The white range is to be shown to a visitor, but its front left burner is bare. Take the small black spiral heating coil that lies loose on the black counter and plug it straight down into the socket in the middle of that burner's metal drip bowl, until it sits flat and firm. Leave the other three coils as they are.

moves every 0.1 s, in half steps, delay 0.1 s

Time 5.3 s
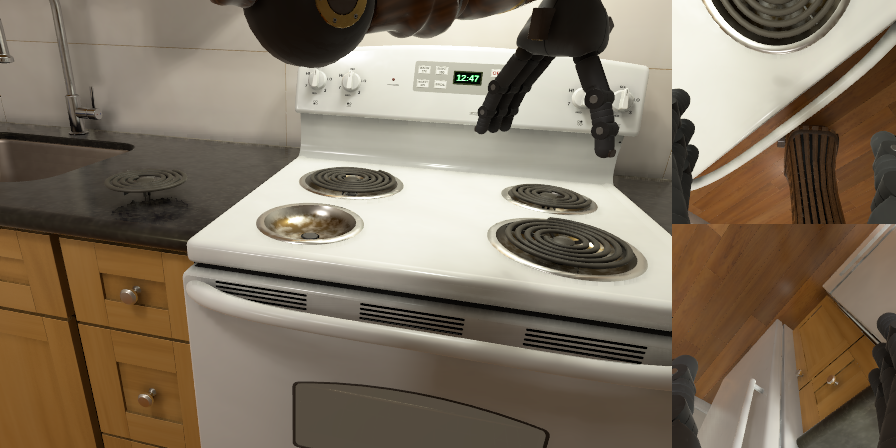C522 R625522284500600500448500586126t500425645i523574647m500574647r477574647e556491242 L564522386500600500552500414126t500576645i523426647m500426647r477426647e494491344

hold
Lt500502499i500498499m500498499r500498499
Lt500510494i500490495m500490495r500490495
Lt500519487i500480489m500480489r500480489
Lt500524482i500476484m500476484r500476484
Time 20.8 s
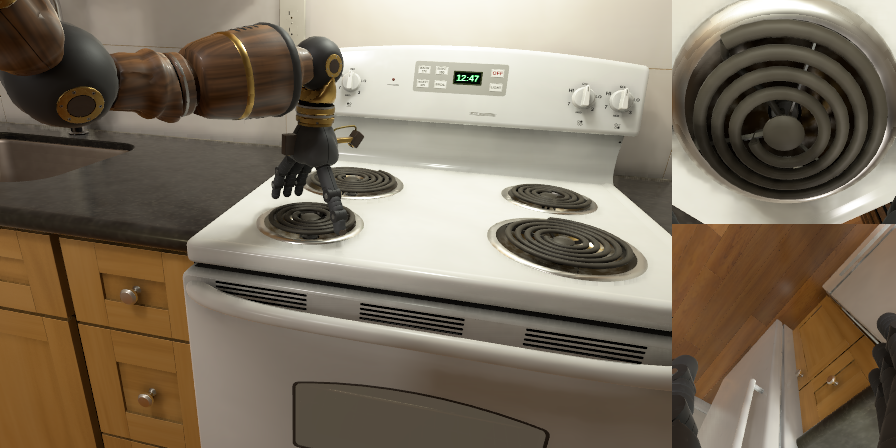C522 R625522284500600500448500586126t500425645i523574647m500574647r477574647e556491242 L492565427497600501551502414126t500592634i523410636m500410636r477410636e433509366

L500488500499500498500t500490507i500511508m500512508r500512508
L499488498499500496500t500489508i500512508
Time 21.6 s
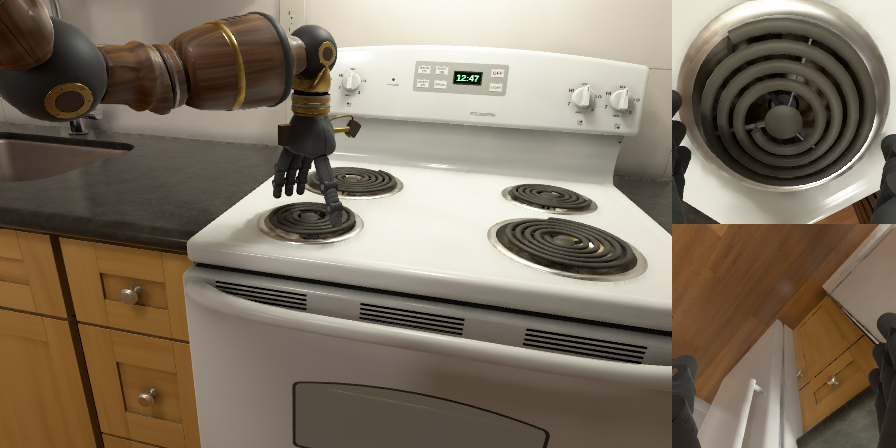C522 R625522284500600500448500586126t500425645i523574647m500574647r477574647e556491242 L492562427500600500551500414126t500579643i523424645m500422644r477423645e430508367

Lt500492502i500512502m500509503r500512502
Lt500493501i500513501m500511501r500509501
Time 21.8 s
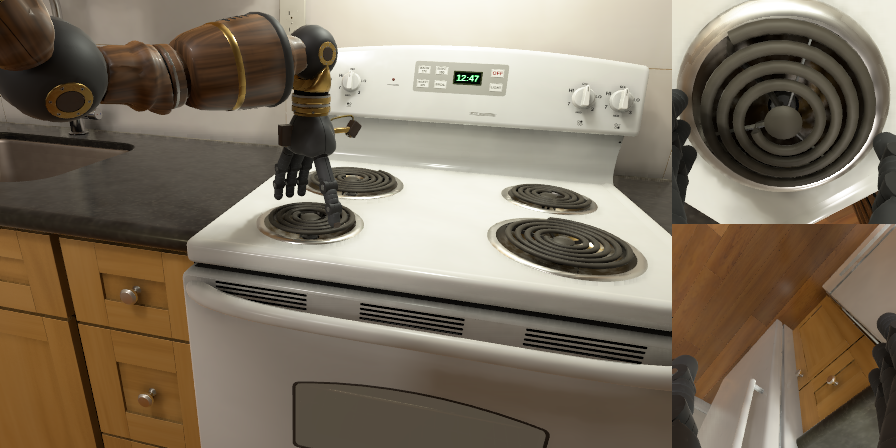C522 R625522284500600500448500586126t500425645i523574647m500574647r477574647e556491242 L492562427500600500551500414126t500576644i523426646m500425645r477426646e431508367

Li500505500r500506500
Lt500494500i500503500r500505500
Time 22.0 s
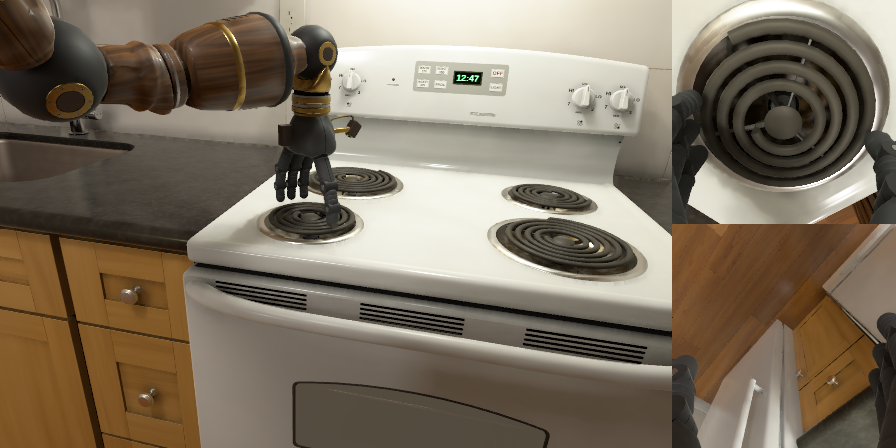C522 R625522284500600500448500586126t500425645i523574647m500574647r477574647e556491242 L492562427500600500551500414121t500570645i523436647m500432647r477434647e431508367

Lt500498500m500504500r500503500
Lt500497500i500501500
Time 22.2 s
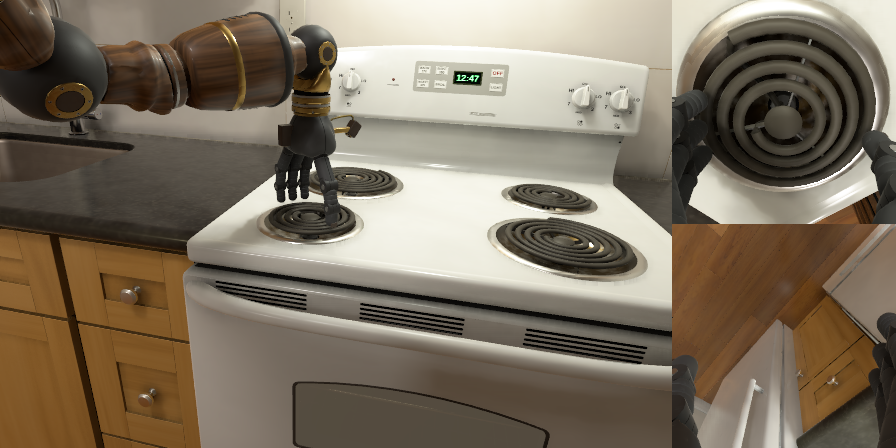C522 R625522284500600500448500586126t500425645i523574647m500574647r477574647e556491242 L492562427500600500551500414114t500567645i523438647m500436647r477438647e431508367

Lt500497500
Lr500501500
Lt500493502i500504501m500504501r500505501
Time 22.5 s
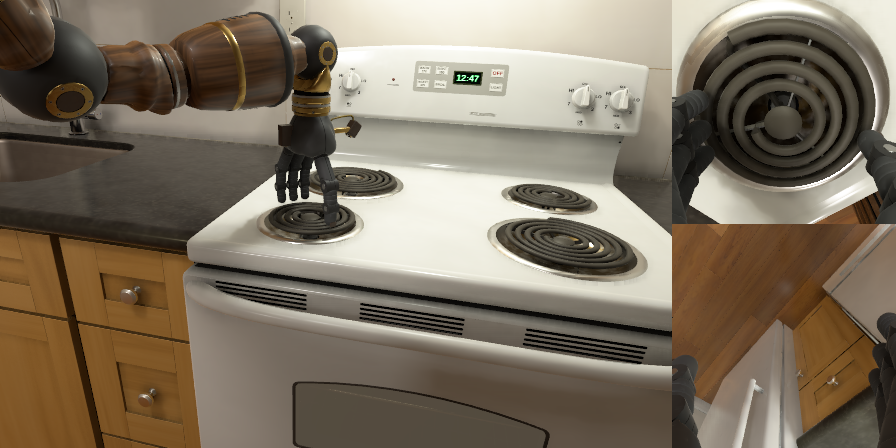C522 R625522284500600500448500586126t500425645i523574647m500574647r477574647e556491242 L492562427500600500551500414109t500565646i523439647m500438647r477439647e431508367

Lt500499499i500501500m500501500r500501500
Lt500496500i500502500m500502500r500502500
L498504500t500501499i500499500m500499500r500498500
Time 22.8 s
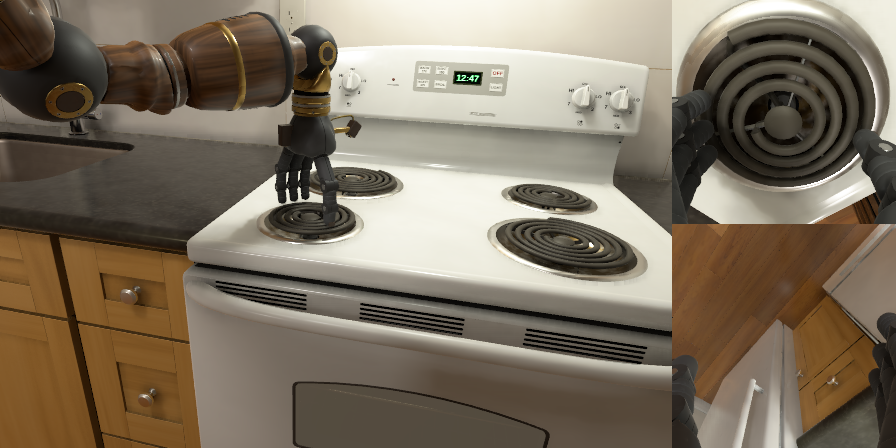C522 R625522284500600500448500586126t500425645i523574647m500574647r477574647e556491242 L492562427500600500551500414104t500562646i523440647m500440647r477441647e431508367

L498508500
L500510500i500498500r500498500
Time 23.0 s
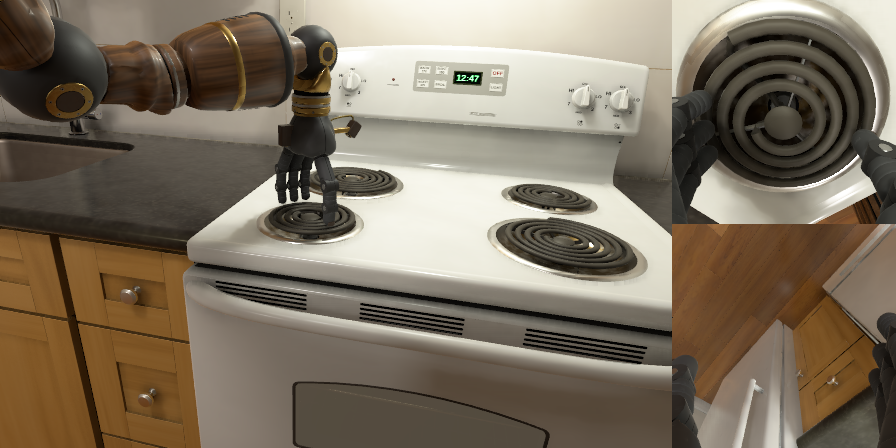C522 R625522284500600500448500586126t500425645i523574647m500574647r477574647e556491242 L492562427500600500551500414104t500561646i523440647m500440647r477440647e431508367

L500510500
L498514500
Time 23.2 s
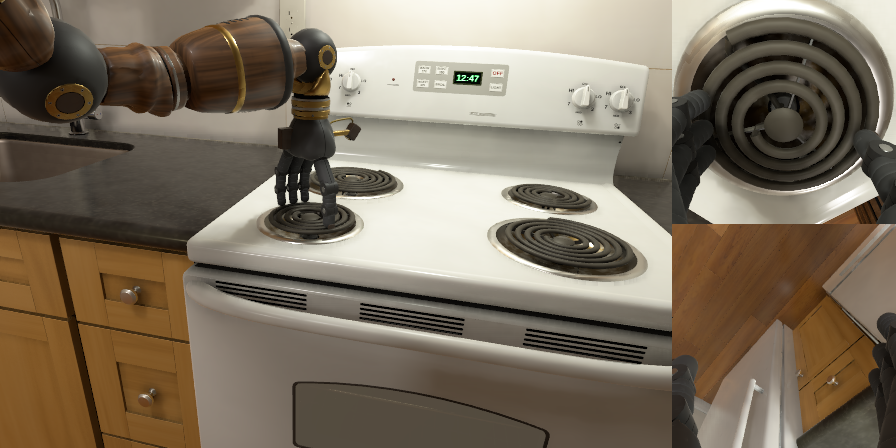C522 R625522284500600500448500586126t500425645i523574647m500574647r477574647e556491242 L492563427500600500552500414106t500562645i523440647m500439647r477439647e431508367

L498518500i500500499m500500499
L498522500
